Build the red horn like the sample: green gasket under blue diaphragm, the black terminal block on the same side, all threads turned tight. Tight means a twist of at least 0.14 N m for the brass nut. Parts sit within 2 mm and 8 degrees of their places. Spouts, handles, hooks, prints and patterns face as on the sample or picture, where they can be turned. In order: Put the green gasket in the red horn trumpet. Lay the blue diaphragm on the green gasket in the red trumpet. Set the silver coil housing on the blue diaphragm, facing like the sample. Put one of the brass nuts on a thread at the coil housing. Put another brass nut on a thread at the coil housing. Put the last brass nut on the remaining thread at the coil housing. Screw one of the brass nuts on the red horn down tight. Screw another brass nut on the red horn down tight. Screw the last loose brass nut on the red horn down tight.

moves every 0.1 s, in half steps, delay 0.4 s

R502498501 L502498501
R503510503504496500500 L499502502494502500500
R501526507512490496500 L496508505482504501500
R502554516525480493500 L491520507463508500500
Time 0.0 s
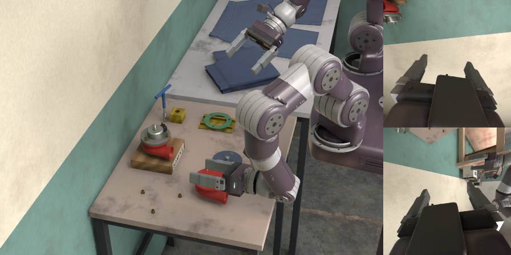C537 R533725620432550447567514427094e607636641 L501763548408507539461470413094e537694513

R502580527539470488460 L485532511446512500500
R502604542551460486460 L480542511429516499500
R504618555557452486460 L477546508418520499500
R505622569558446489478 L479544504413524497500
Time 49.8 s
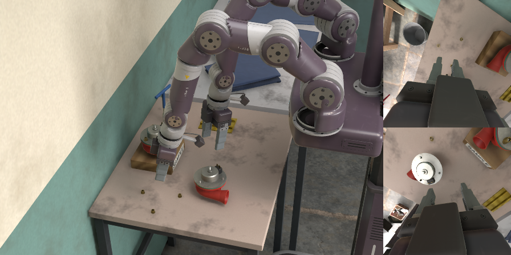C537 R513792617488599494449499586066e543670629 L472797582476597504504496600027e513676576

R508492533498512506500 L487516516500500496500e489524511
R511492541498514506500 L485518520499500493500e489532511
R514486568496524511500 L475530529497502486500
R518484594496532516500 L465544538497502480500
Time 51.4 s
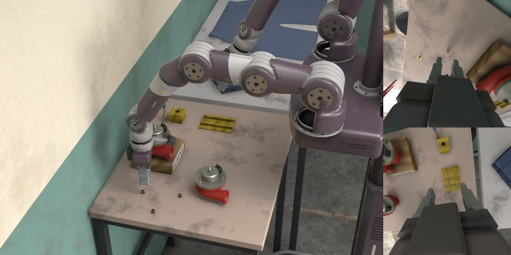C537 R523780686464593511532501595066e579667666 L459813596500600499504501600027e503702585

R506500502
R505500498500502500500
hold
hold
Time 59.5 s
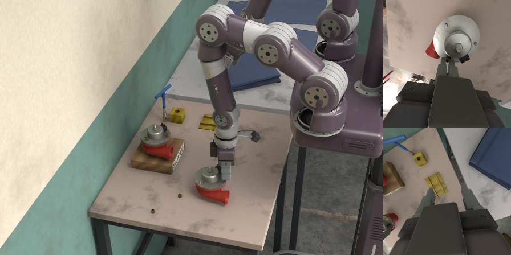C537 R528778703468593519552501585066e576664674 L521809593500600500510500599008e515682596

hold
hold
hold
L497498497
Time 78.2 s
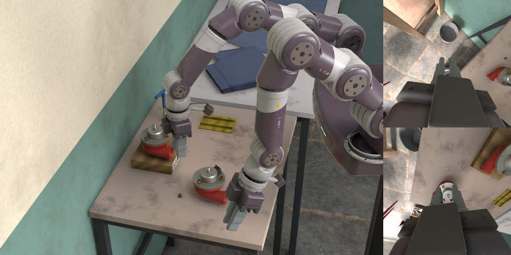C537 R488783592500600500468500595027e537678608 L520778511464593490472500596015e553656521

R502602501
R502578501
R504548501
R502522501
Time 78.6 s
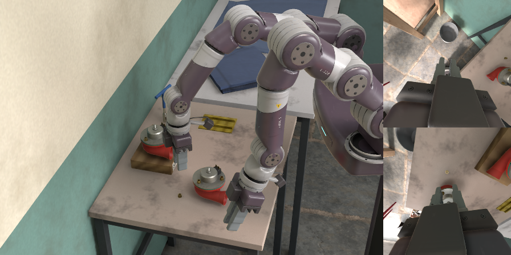C537 R488798592500600500468500595027e534687607 L520778511464593490472500596015e553656521

R502506501
hold
hold
hold
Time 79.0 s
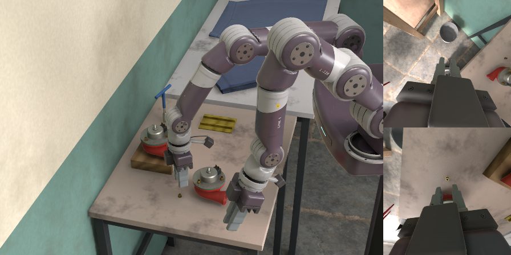C537 R488812592500600500468500595027e531701606 L520778511464593490472500596015e553656521

hold
hold
R504496501
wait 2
R502498501
hold
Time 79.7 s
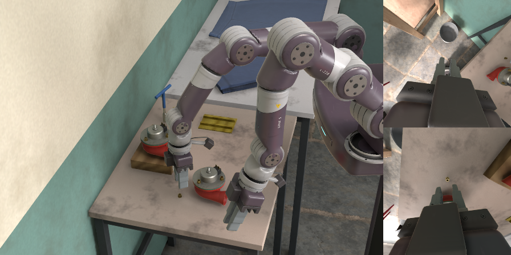C537 R488813592500600500468500595027e531702606 L520778511464593490472500596015e553656521

R502500501500502500500
R502508501500514500500
R504520501500524500500
R504540501500532500500
R503554503499534502500
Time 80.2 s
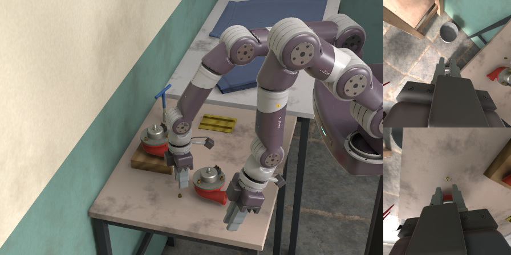C537 R488812591500600500468500595027e531702606 L520778511464593490472500596015e553656521

R503548503499524502500
R502532501
R500514500
hold
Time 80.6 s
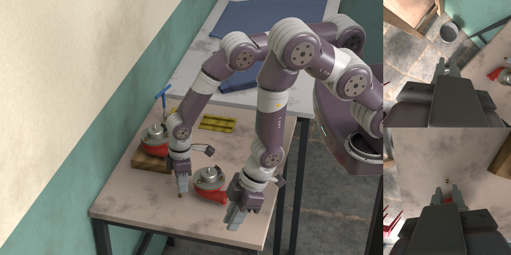C537 R488819591500600501485500599027e531706606 L520778511464593490472500596015e553656521

hold
R502498501498500499473
hold
hold
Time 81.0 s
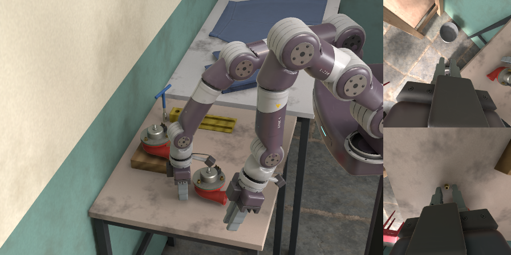C537 R488825592500600500493500600027e531714606 L520778511464593490472500596015e553656521

hold
hold
hold
R501480503 L504506517499504504540
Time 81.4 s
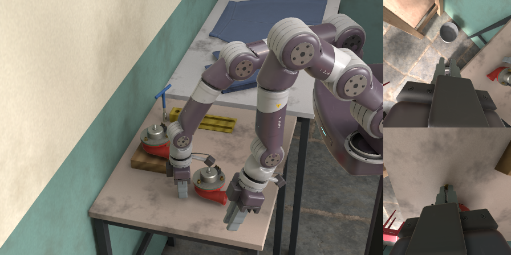C537 R488825591500600500493500600008e531714606 L520778511464593490472500596015e553656521

R503456503 L507518537498510506540
R503420503500494500500 L510534567496518511536
R507394505500488500500 L515546592493524517500
R509372506500482500500 L518556611494528521500
R513370510500474500500 L519558618495530522500
R520380515501452503500 L518560622499532523500
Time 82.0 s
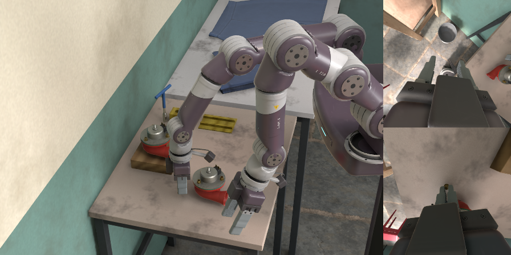C537 R488819592500600500492500600008e530709606 L520780516461592490477500597066e551657523

R529402520501430503500 L519562624502534522500
R533432524501416503500 L519562624505534524500
R535458525504412501500e511468511 L520560622506534522500e529606615
R535476525504410501500e516464513 L521558619508534523500
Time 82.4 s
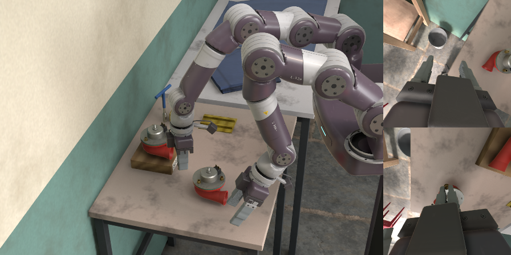C537 R490794593498600499476501597008e534687608 L523792538447585495496503600066e539673539

R536486523504410501500 L520554610510532519500
R534494522504412501500 L516540584507524514500
R534500522504412501500 L510526556505516509500
R536502523504412500500 L506512528
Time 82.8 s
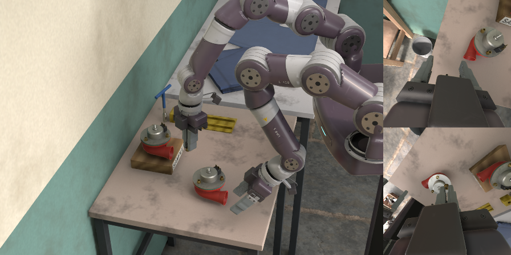C537 R496782597496600499426498567008e540671611 L527806563435575511519502598066e539696565

R536506523504412500500
R534514522505412498500
R534528522503414497500
R529554520503424497500
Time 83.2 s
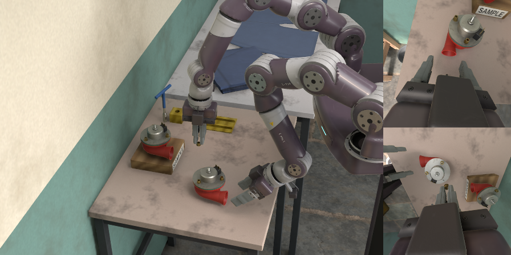C537 R503781602496600498401496510008e542666614 L529813579431568524533500594066e547710580

R526576517501438498500
R518572509500460500500
R511552504500478500500
R504524501
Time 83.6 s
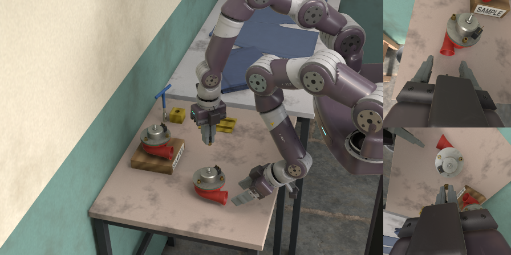C537 R510785607499600499414499450008e542665616 L529813579431568525534500594066e547711581

hold
R503498499
hold
hold
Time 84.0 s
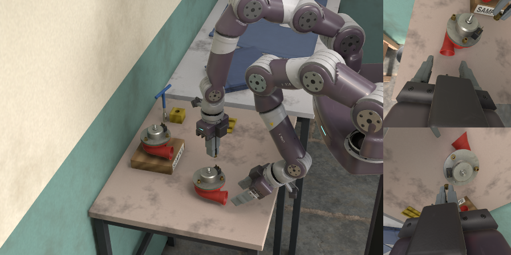C537 R513799609501600499429500429008e537675615 L529813579432569525534500594066e547711581

hold
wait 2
R501498498 L503498497
R501498496
hold
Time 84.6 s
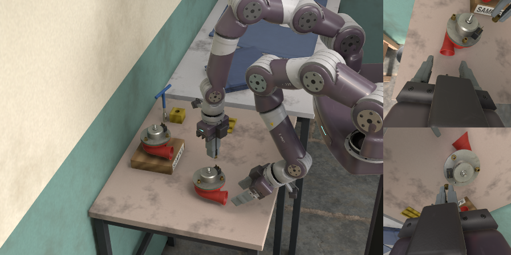C537 R513799609500600499429500429008e537676615 L529813579431569525534500594066e547711581

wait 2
R486500497502498501500
R470504494
R468520494
R474536496
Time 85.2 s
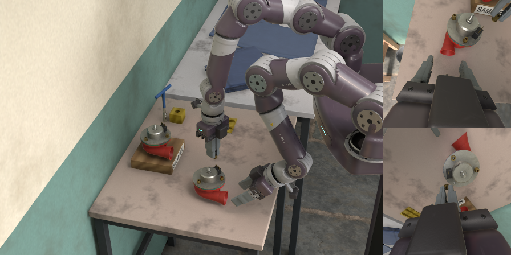C537 R513799609500600499429500429008e537676615 L529813579431569525534500594066e547711581

R486540497
R496532499
R503516499
hold
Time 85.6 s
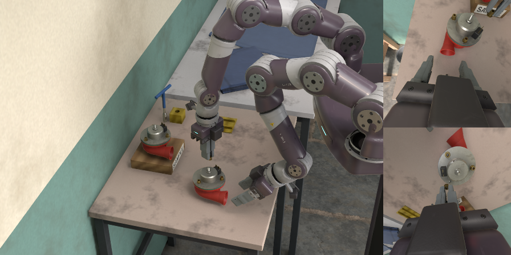C537 R508801608501600500430501429008e535679615 L530813579431569525534500594066e547711581

hold
hold
hold
R500502500
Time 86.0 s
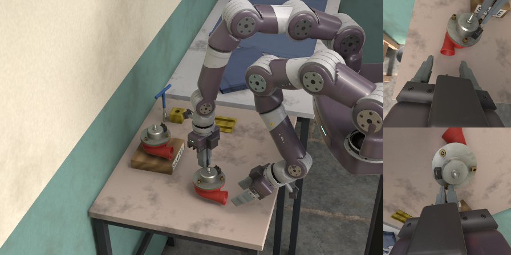C537 R506808608500600500430500429008e533686614 L529813579431569525534500594066e547711581

R500504500
R501504498
hold
R503502499
hold
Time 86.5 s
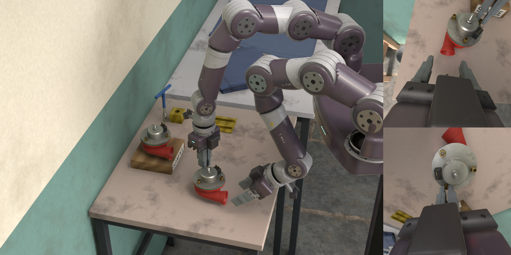C537 R506808608500600500430500429008e533686614 L529813579431569525534500594066e547711581

R502500501
R498498499
R499498497
R500498496
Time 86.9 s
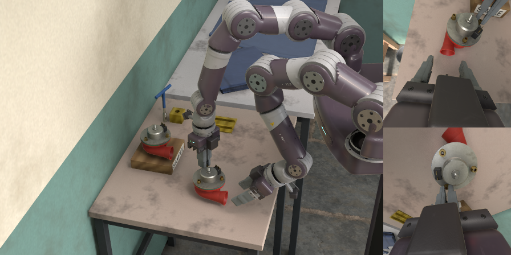C537 R506808608500600500430500429008e533687614 L530813579431569525534500594066e547711581

R504500495
R506502496
hold
hold
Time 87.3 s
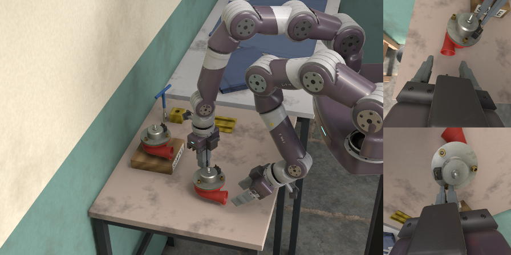C537 R505809608500600500430500429008e532687614 L529813579431569525534500594066e547711581

R508502497500518500500
R510504497500540500500
R512504498498562499500
R512506498498578499500
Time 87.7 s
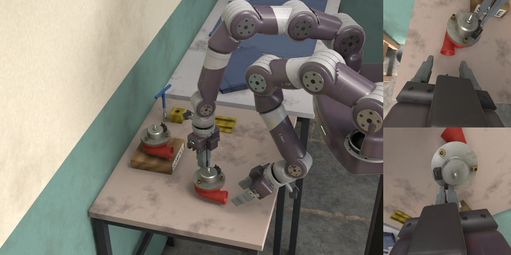C537 R505809608500600500430500429008e532687614 L529813579431569525534500594066e547711581

R514506497498590499500
R516506498500598500500
R515504495500596500500
R515506495499580497500
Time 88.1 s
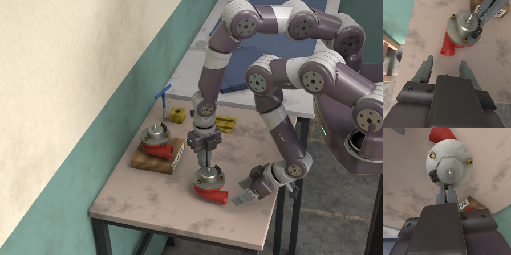C537 R506809608499600500411500455008e533687614 L529813579431569525534500594066e547711581

R510506496499548497500
R510504496499518497500
hold
hold
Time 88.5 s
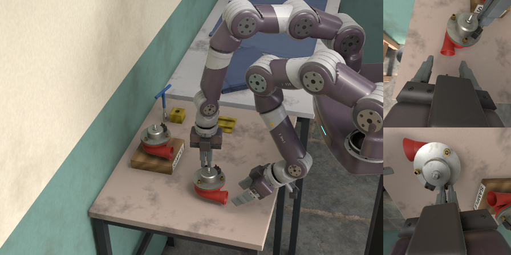C537 R507809608499600501402499519008e533686614 L530813579431569525534500594066e547711581

R508498497
R508494497
R506492496
hold
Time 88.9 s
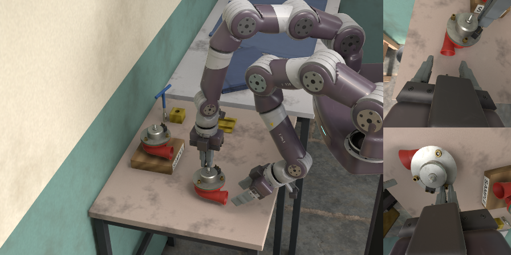C537 R508809608499600500406499533008e533686614 L529813579431569525534500594066e547711581

R503494497
hold
hold
hold
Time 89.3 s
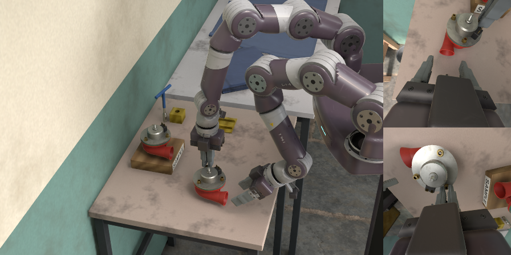C537 R509809608500600501406500533008e533686614 L529813579431569525534500594066e547711581

R498498499497462501510 L493506501500500504500
R496500500497422501505 L483512506501500507500
R495500502497402501500 L472518510503500508500
R494500500500402500500 L468522511503500508500
R493498497500402500500 L466524510503500510500
R493498495500402500500 L468522509503500508500
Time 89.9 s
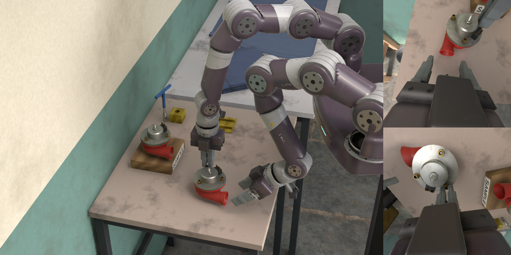C537 R508809608500600500403500524019e533686614 L529814579431568525534500594066e547711581

R496498494500404500500 L478516506502500505500
R498498495500418500487 L487510506501500503472
R503498499499490502500 L494504504500500500500
R506500502499570502500 L500502500
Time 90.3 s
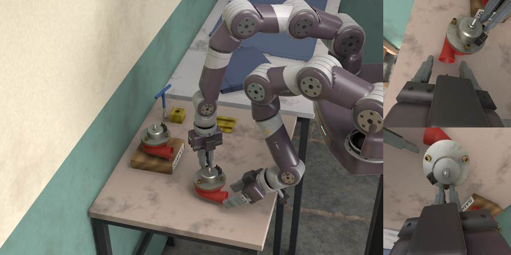C537 R507809608500600499410500455013e533687614 L522819581427563526534500594066e546717579

R509498504500614500500
R511498504500626500500
R513498501500626500500
R513498499499624497500
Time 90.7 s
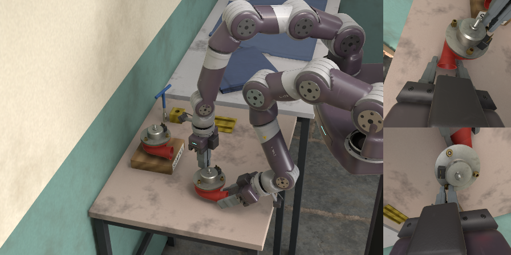C537 R506809607501600499439500420009e533687614 L518821583425561527534500594046e545720578

R514498497499624497500
R512498496499606497510
R505498498501526498505
R497498501501436498500
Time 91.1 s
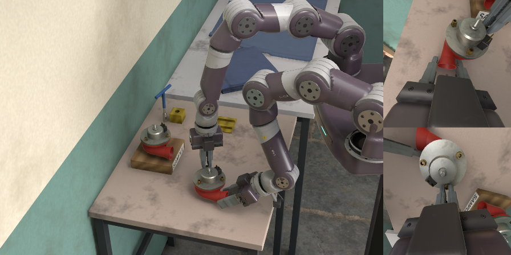C537 R507809608499600499400499493009e533686615 L518821583425561527534500594046e545720578

R493500501500386500500
R491498501500376500500
R490498498500376500500
R491498496500376500500
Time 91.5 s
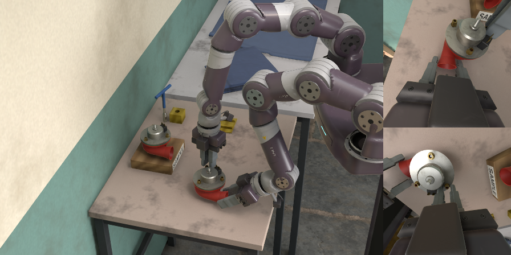C537 R509809608499600500415499553014e534686614 L518821583425561527534500594046e545720578

R494498493500376500500
R495498491500392500487
R499498497500476500500
R506498502499566502500
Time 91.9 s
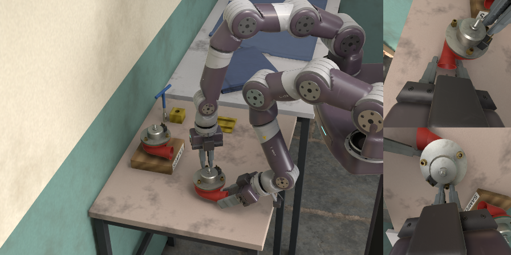C537 R507809608500600499404500471014e533687615 L518821583425561527534500594046e545720578

R509498504499612502500
R511498504500622500500
R512498503501624498500
R513498501501624498500
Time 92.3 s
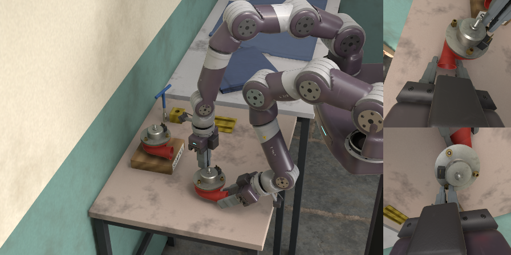C537 R506809607501600499439500421009e533687614 L518821583425561527534500594046e545720578

R514498497501626498500
R512498496499610497510
R507498499499526497504
R499498502501434498500
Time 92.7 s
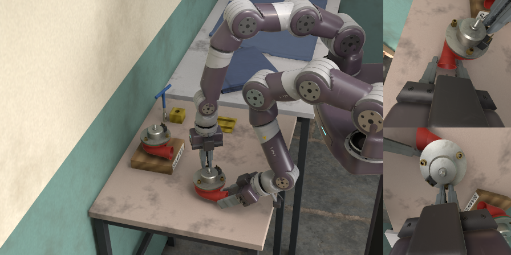C537 R507809608499600499400499492009e534686615 L518821583425561527534500594046e545720578

R491498501500386500500
R492500499500376500500
R491498496500376500500
R491498496500376500500
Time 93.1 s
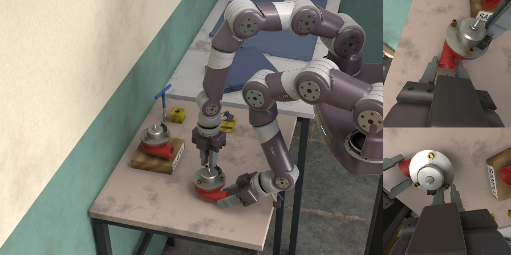C537 R509809608499600500415499553019e534686614 L518821583425561527534500594046e545720578

R494498493500376500500
R494498493502392501487
R501498498502474501500
R506498502500564500500
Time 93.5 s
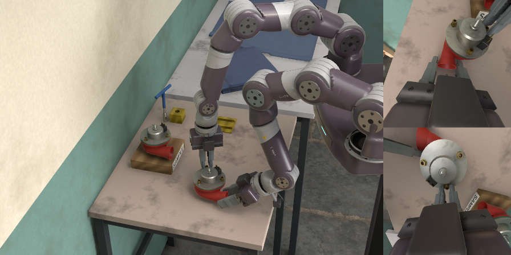C537 R507809608500600499404500471013e534687615 L518821583425561527534500594046e545720578

R509498506500614500500
R511498504500624500500
R512498503500624500500
R513498501500624500500
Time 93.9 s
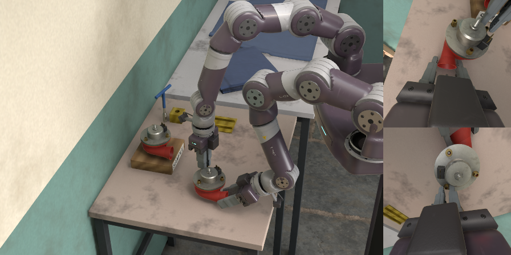C537 R506809607501600500439500421013e534688614 L518821583425561527534500594046e545720578

R513498499501624498500
R512498496499606497510
R507498499499524497504
R499498502501434498500
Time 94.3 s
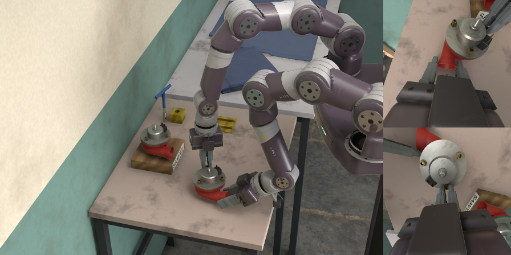C537 R507809608499600499400499493009e534687615 L518821583425561527534500594046e545720578

R493498501500388500500
R492498499500378500500
R490498498500376500500
R491498496500374500500
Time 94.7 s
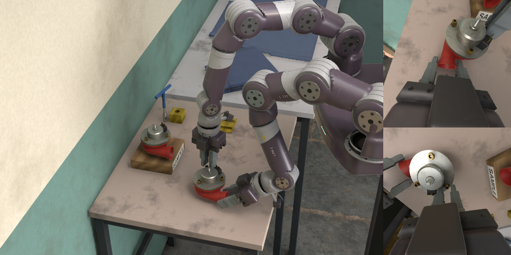C537 R509809608499600499415500552013e535686614 L518821583425561527534500594046e545720578

R492498493500376500500
R495498491502392501487
R501498498500474500500
R505498504499566502500
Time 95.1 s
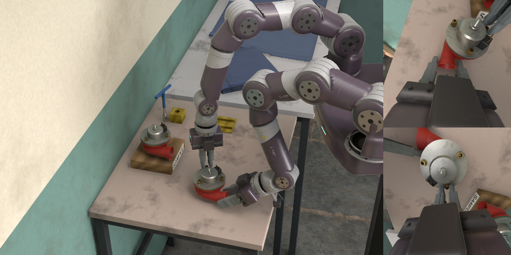C537 R507809608500600499404500471013e534687615 L518821583425561527534500594046e545720578

R509500506499614502500
R511498504500624500500
R512498503500624500500
R513498501501622498500
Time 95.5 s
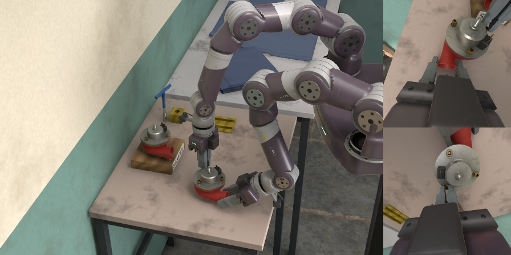C537 R506809607501600500439500421008e534688614 L518821583425561527534500594046e545720578

R513498499501624498500
R512498496501608498510
R507498499499526497505
R499498502499434497500
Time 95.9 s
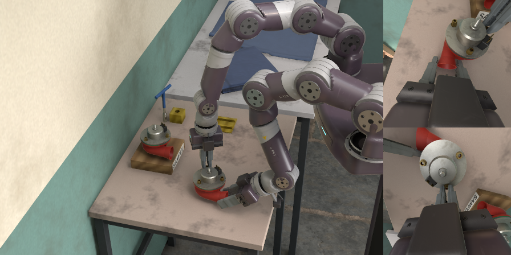C537 R508809608499600499400499493008e535687615 L518821583425561527534500594046e545720578

R490498503500386500500
R489500500500376500500
R491498496502376501500
R493498495502374501500
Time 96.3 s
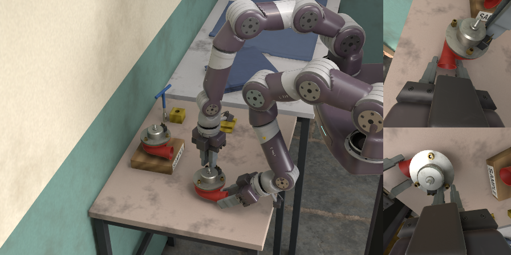C537 R509809608499600500415500553016e535686614 L518821583425561527534500594046e545720578

R494498493500376500500
R494500493500384500500
R496498494500426500500
R500498496500470500500
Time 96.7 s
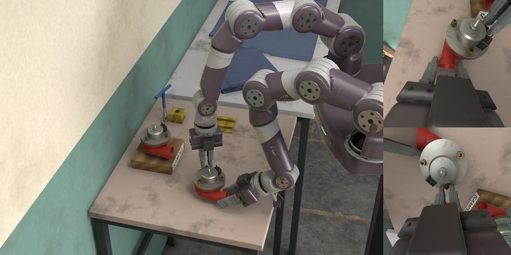C537 R507809608500600499404500471013e535687615 L518821583425561527534500594046e545720578

hold
hold
R506500502499550502487
R509502506500600500500
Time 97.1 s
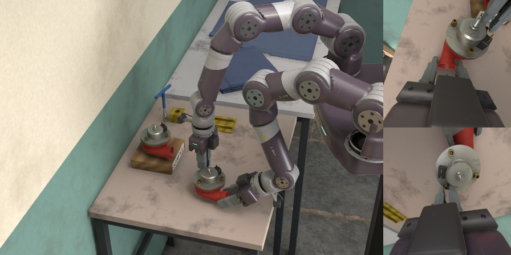C537 R505809607501600500450500413013e535688614 L518821583425561527534500594046e545720578

R510502506500622500500
R513502505500624500500
R514502503501624498500
R515502500501626498500
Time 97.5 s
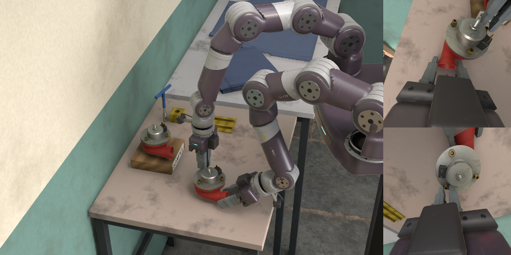C537 R506809607501600499442500418010e535688615 L518821583425561527534500594046e545720578

R514502497501626498500
R512502496499608497510
R507502499499524497504
R499500502501434498500
